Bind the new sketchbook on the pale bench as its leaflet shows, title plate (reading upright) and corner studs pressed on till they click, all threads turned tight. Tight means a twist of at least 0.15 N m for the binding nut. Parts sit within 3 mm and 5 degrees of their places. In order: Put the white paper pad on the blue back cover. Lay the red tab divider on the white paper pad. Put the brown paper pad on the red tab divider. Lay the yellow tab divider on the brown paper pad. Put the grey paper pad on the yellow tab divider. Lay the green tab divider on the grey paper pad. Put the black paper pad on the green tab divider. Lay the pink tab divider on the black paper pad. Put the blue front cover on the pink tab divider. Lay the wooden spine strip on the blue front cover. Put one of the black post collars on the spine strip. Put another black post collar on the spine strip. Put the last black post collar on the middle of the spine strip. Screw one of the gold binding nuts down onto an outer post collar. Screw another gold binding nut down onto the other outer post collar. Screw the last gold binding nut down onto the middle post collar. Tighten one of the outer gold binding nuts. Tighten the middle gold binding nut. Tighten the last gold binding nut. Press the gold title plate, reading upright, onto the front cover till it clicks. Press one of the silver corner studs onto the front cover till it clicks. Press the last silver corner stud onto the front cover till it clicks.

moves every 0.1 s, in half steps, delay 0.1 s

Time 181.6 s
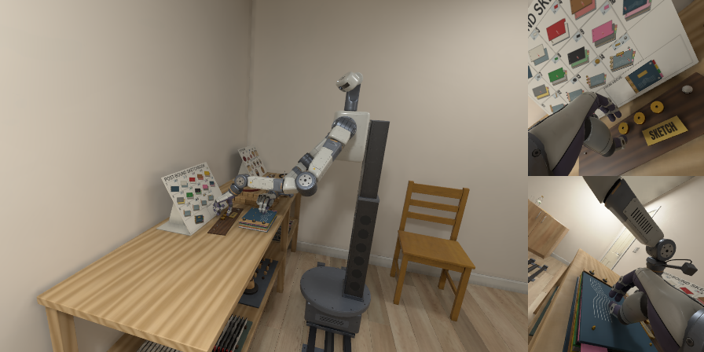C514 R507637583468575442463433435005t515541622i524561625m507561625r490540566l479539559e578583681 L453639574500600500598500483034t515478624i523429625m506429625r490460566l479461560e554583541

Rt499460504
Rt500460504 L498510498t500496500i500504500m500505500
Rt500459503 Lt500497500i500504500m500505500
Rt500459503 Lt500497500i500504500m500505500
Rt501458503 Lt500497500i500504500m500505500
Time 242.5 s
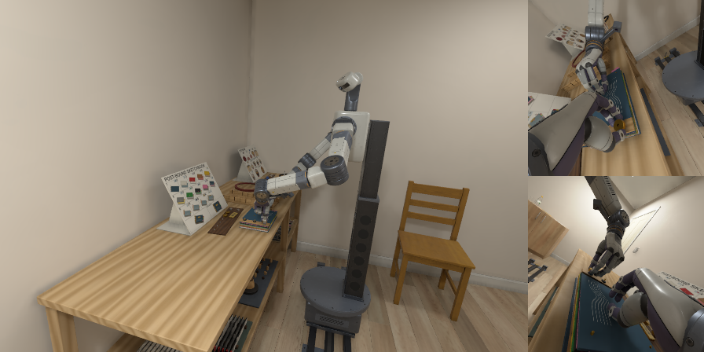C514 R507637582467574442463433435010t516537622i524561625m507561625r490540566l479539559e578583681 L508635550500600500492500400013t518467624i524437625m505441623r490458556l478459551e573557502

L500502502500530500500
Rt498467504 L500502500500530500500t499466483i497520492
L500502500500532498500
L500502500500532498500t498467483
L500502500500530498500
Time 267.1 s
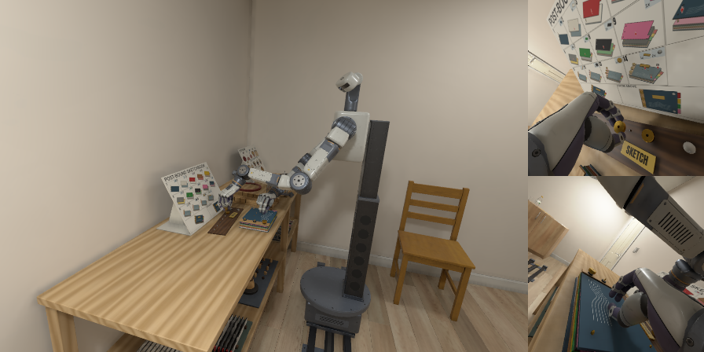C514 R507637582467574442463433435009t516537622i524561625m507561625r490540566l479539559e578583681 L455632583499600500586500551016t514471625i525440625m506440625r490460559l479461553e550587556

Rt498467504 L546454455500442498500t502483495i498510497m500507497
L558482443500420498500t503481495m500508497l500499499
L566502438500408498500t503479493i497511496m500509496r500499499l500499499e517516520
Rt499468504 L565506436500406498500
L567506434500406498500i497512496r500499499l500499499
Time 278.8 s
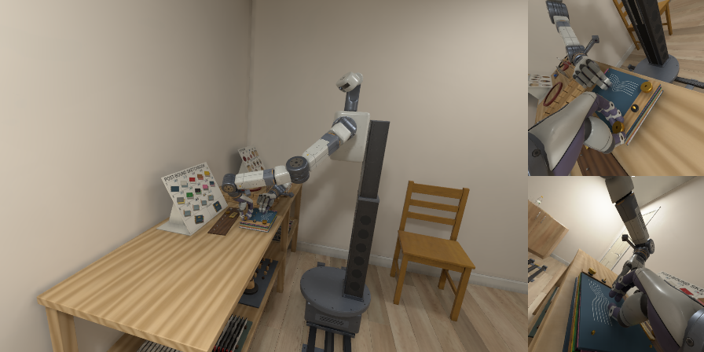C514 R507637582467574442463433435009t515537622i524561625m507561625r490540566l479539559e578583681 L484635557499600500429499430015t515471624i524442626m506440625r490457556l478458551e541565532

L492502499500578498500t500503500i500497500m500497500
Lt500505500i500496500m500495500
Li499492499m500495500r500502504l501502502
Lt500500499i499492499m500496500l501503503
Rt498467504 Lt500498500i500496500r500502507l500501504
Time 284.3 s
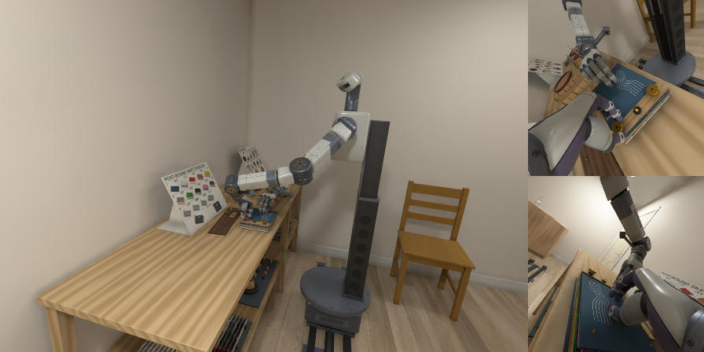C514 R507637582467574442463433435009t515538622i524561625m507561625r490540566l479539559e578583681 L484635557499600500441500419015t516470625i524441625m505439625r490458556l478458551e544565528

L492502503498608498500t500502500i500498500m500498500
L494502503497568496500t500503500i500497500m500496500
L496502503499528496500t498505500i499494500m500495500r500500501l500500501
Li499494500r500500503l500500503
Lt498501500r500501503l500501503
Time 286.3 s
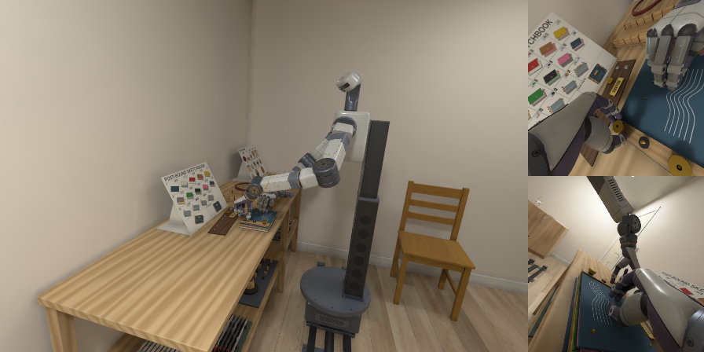C514 R507637582467574442463433435008t516538622i524561625m507561625r490540566l479539559e578583681 L483635557500600499568499427025t515474625i523433625m507433625r490460566l479461560e566561507

L498504502502420500500e561578529
L496504499500412500500e560596552
L495504495500400500500
L493502497498390500500
L495504497498382500500
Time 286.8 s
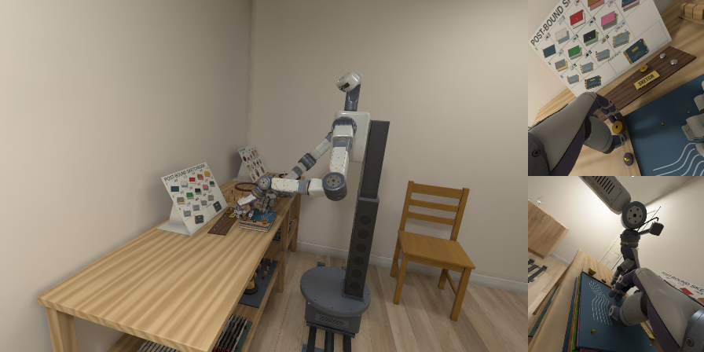C514 R507637582467574442463433435008t516538622i524561625m507561625r490540566l479539559e578583681 L483635558500600501600500492025t515474625i523433625m507433625r490460566l479461560e579577515

L496504499498378500500
L496506499500378498500
L496506501500378498500t500493500i500505500m500505500e449548633
L496504503500376498500
L498504502500376498500t500496500i500506500m500505500
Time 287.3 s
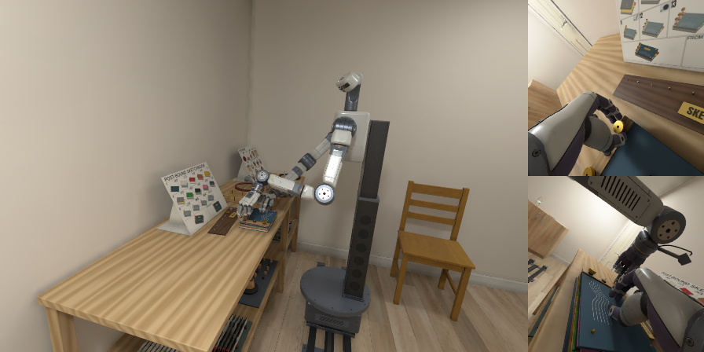C514 R507637582467574442463433435008t516538622i524561625m507561625r490540566l479539559e578583681 L483635557499600501559500581021t515472625i523435626m507435626r490460566l479461560e577597545

Rt499467504 L496504503499378496500t501499499i500506500m500506500
L496504503499428496500i500501500m500506500
L494504503499514496500m500503499e504498485
L496504503500588498500t502486497i499505498m499504497r500500499l500500499
L498504502500618498500t503478494i499510496m499508495r500500497l501500497
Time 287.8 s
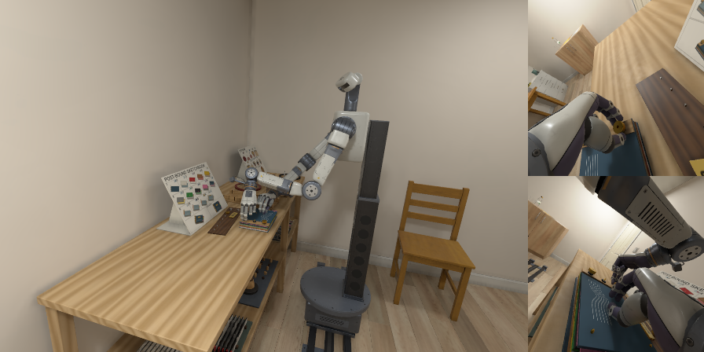C514 R506637582467574442463433435008t516538622i524561625m507561625r490540566l479539559e578583681 L483635557499600500516500599019t514473625i524438626m507439626r490460566l479461560e566597564

Rt498467504 L496502503500622498500t502473491i498514495m499511495e567486379
L496502503500620498500i498515495m500511495r500500497l501499497
L496502501502620500500r500500497l501499497
L496502501502620500500t502476492e525430367
L496502503502618500500r500500497l500500498
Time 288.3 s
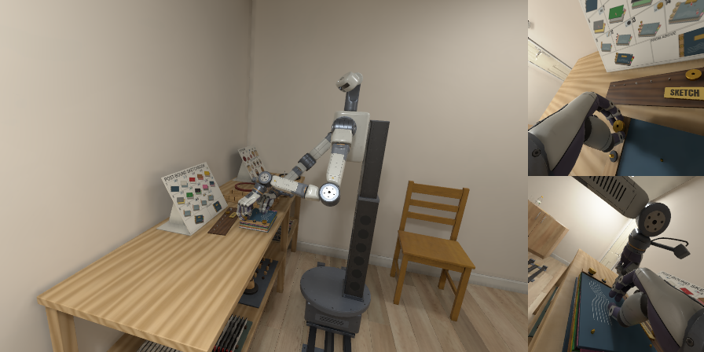C514 R507637582467574442463433435008t516538622i524561625m507561625r490540566l479539559e578583681 L483635557500600499593500538015t513469624i525439626m506439625r490460561l479460555e581593535

L497504505502614498500
L498504502502606498500t504476492m499512494r500499497l500500498
L498504500504596497500
L498504500504584499500t507476491i497512495m499513494r500499498l500499498
L498504498502580500500
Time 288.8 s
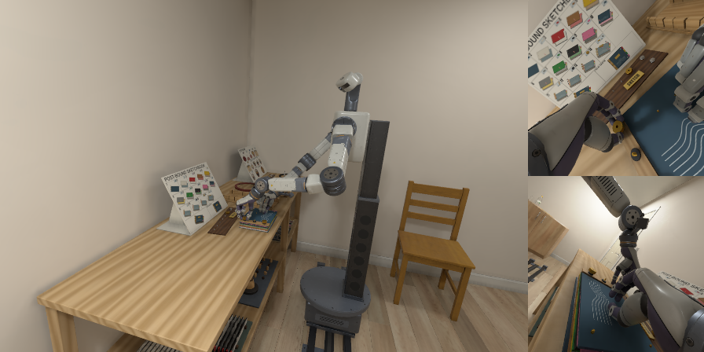C514 R507637582467574442463433435008t516538622i524561625m507561625r490540566l479539559e578583682 L483635558500600499587500450015t511469624i525440626m506439625r490459558l479460553e575569509

L498504498500580498500t507475492r499499498
L498504498500582498500
L498504500502590498500t505476492i497514495r500499499l500499499
Rt498468504 L498504500502604498500
L498504500502614498500
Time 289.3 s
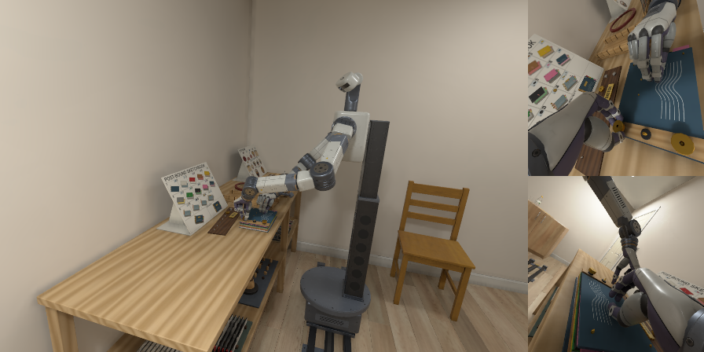C514 R507637582467574442463433435008t516538622i524561625m507561625r490540566l479539559e578583681 L483635557500600499532500405015t513469625i523439625m506440625r490458556l478459551e564565511

L498504500500618500500
L498504500500620500500
L498504500500622498500m500510495r499499500e404476587
L498504500500622498500t502486496i499508498m500506498r500499500
L498502498498620498500t500498500i500501500m499500500r500501500
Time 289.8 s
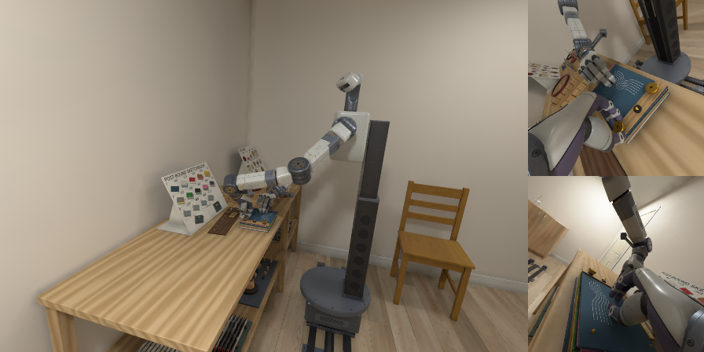C514 R507637582467574442463433435008t516538622i524561625m507561625r490540566l479539559e578583681 L483635558499600501437500422015t514470625i523439625m506441625r490457556l478458551e543566530

L498502498498602498500t499502500i500498500m500498500r500501500
L498502498498558498500t499503500i500496500m500495500
Lt499504499i500494499m501493500r500500502l500501501
Lt500502499r500501504l500501503
Lt500500499i500498500r500503504l501502506
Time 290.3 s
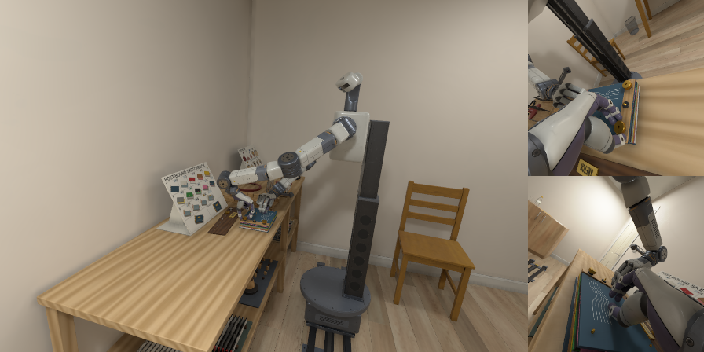C514 R507637582467574442463433435008t516538622i524561625m507561625r490540566l479539559e578583681 L483635558500600500405500468025t514475625i523434625m506435625r490458557l478459551e532562542

Lr500501506
Lt501499500l500501502
L496504499500494500500t501499500r500499503l500500502
L496506499500458500500i501500500r500500502
L495506497500416500500r500500502
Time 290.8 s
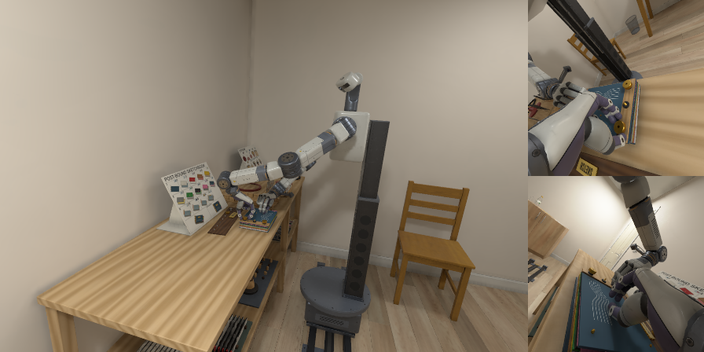C514 R507637582467574442463433435008t516538622i524561625m507561625r490540566l479539559e578583681 L483635558500600500407500464026t515474624i523433626m506433625r490460564l478461557e532562542

L495504497500388500500r500500502l500500502
L495502497502380500500e576516412
L497502496502380500500
L497502496502380502500l501500501
L496502499500380502500
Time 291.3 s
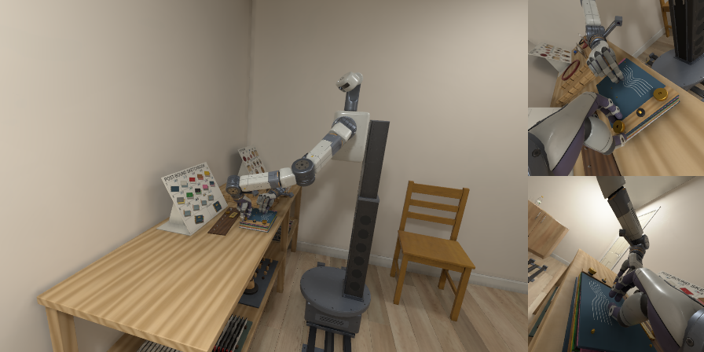C514 R507637582467574442463433435008t516538622i524561625m507561625r490540566l479539559e578583681 L483635558500600499474500404026t515474624i524433626m506433625r490460566l478461559e546566526

L496500499500380502500
L496502499502390502500
L498502498502404502500e551466448
L496502501502414502500e539478466
L496502503502418500500e545510487
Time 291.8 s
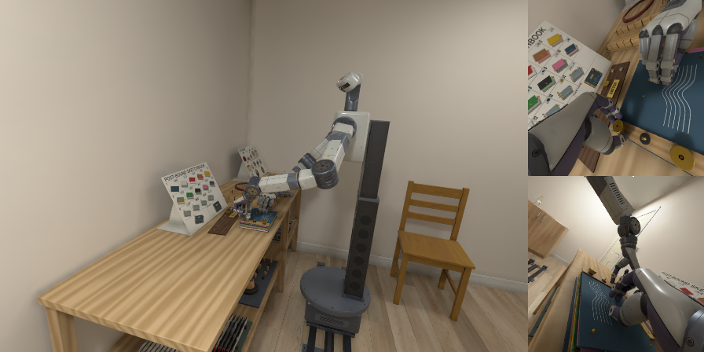C514 R507637582467574442463433435008t516538622i524561625m507561625r490540566l479539559e578583681 L483635557500600499560499420026t515474624i524433626m506433625r490460566l479461560e566563509

L499504506502422500500e557560516
L498504502500420500500e562586539
L496504499500408500500
Rt499469504 L495504495500396500500
L495504497498386500500
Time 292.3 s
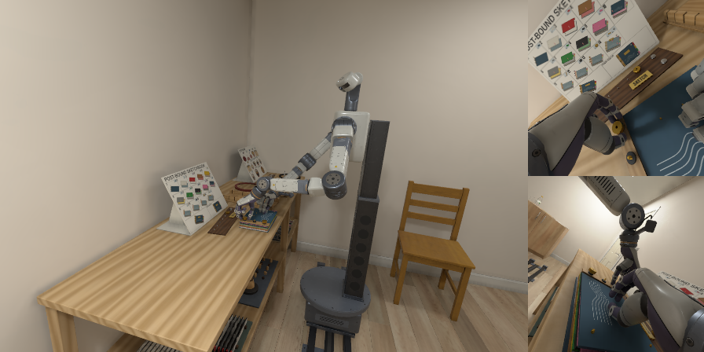C514 R507637582467574442463433435008t516538622i524561625m507561625r490540566l479539559e578583681 L483635558500600501598500480026t515474624i524433626m506433625r490460566l479461560e578575513

Rt499469505 L495504497498380500500
L496502499498378500500
L496504501500380498500t500497500i500504500m500503500
L496506501500378498500t500495500i500506500m500504500
Rt498467504 L496506503500378498500t500501500m500504500e428520628
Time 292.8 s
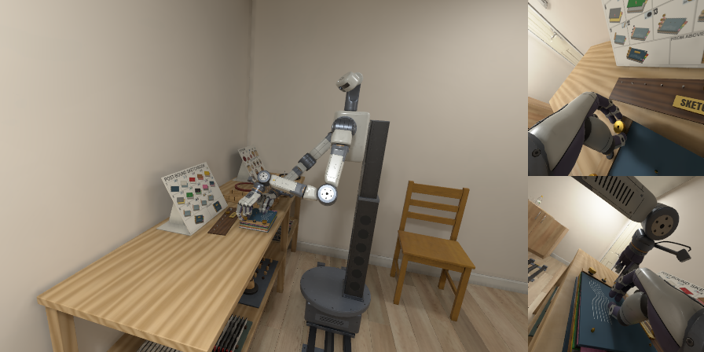C514 R507637582467574442463433435007t516539622i524561625m507561625r490540566l479539559e578583681 L483635557499600501570500572024t515473624i524435626m506435625r490460566l479461560e580596542

L496504503499378496500t500501500i500506500m500505500
Rt498466504 L496504501499380496500i500506500m500505500
L497504505499416496500i499501500m500505500
Rt498465504 L499504504499462496500t501494499i499503499m500501499
Rt497465504 L499504504t502480494i498509496m499508495r500500498l500500498
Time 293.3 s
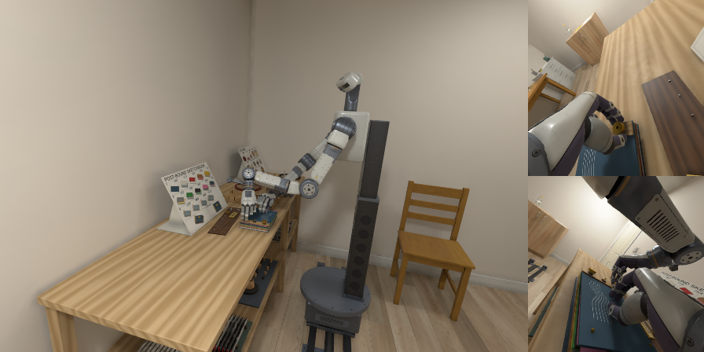C514 R507637582467574442463433435007t516539622i524561625m507561625r490540566l479539559e578583681 L483635557499600500489500599020t515474625i524440626m507439626r490460566l479461560e563596569

Lt503468488i497516493m499515492r500500497
Rt497464503 Lt504465485i497518492m499517491l501500497
Li496518492r500500497
Lm499517492r500500497l501500498
Rt497464504 L498502502502520500500t502470488i496516494m498516493l500500498
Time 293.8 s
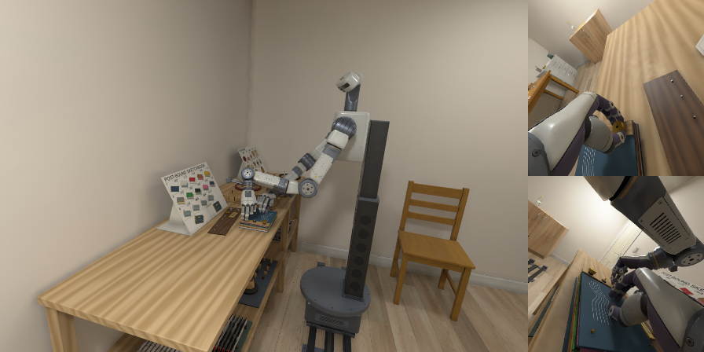C514 R507637582467574442463433435009t516538621i524561625m507561625r490540566l479539559e578583681 L483635557500600500488500599014t516470624i523441625m507439625r490460562l479461557e562596570

L498502502500564498500t503467486i498519492m498517492r500500497l500500498e545514447
L498504502500600498500l500500498
Rt497465504 L498504500500618498500r500500497l500499498
L498504500502622498500t502467485l500499498e573492376
L498502500502624498500
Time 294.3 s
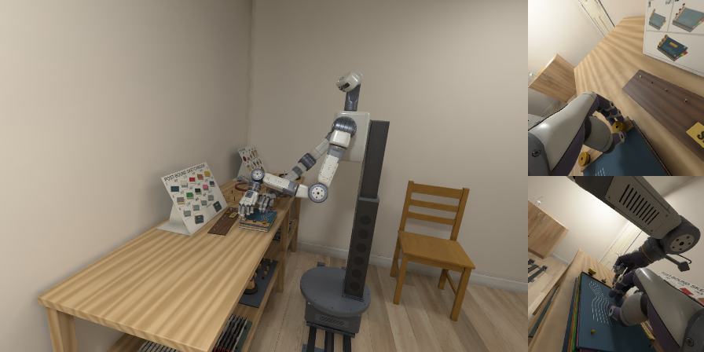C514 R507637582467574442463433435009t515538622i524561625m507561625r490540566l479539559e578583681 L483635557499600499550501586014t516470624i525442625m505440625r491460559l479460553e572598556

L498502500500612498500r499499498l500499498
L500502500500582500500
L498502500502556500500
L498502498502542500500t501468485r500498499
L498502498502540500500
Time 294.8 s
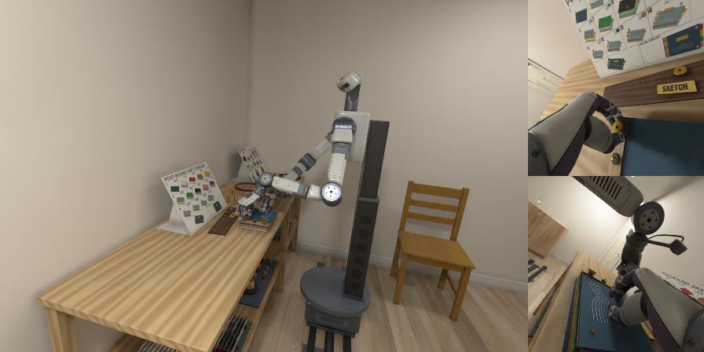C514 R507637582467574442463433435009t516538622i524561625m507561625r490540566l479539559e578583681 L483635558500600500595500531014t516470624i525442625m505439625r490459556l478459551e582592532

L498502498500542500500
L498504498500554498500
L498504498500578498500
L498504498502596498500
L497504496502596498500
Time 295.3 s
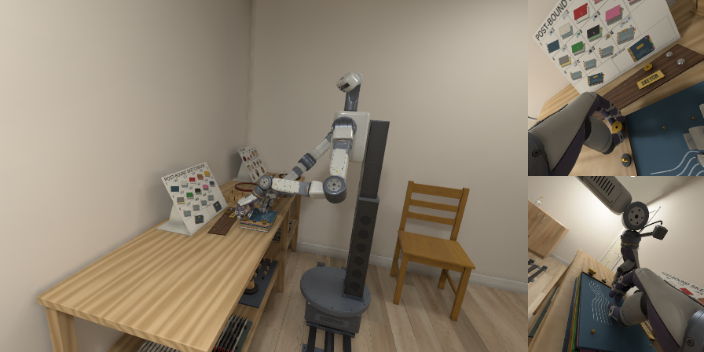C514 R507637582467574442463433435009t515538622i524561625m507561625r490540566l479539559e578583681 L483635558500600499598500482014t514470623i525443625m505439625r490457556l478459551e581582519

L497504496502590498500
Rt498465503 L495504497500586498500
L495504495500584500500
L495502495500584500500
Rt498465504 L493504495502594500500
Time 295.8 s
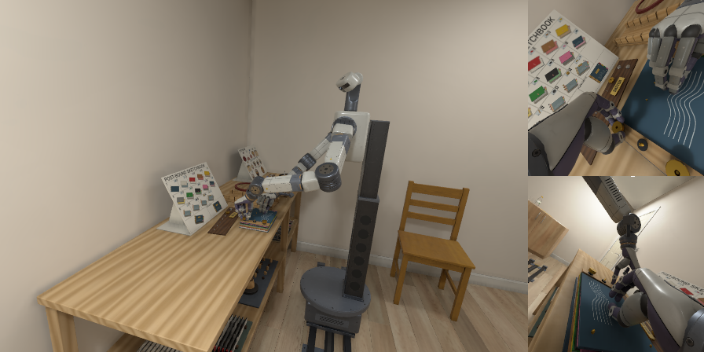C514 R507637582467574442463433435009t515538621i524561625m507561625r490540566l479539559e578583681 L483635558500600499560499420014t514470623i525443625m505439625r490457556l478459551e569566509

L493504497502606498500
L493504497502618498500
L493504497500622498500
L492504499500622500500
Rt499466504 L492502499500624500500e400472588
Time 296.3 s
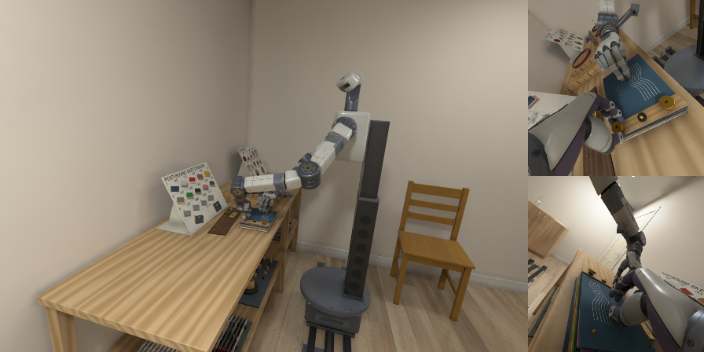C514 R507637582467574442463433435009t515538622i524561625m507561625r490540566l479539559e578583681 L483635557500600500472500404014t514470623i525443625m505439625r490457556l478459551e552568522

L492502501500624498500t501482495i497509497m500509497e408468588
L492502501500624498500t500499500i500500501m500500501e424470586
L492502501500598498500t500502500i500498500m500498500
Rt499467504 L494502501500554498500t499503499i500497499m500496499
L494504501500518498500t498504500i500493499m500495499r500501502l500501501
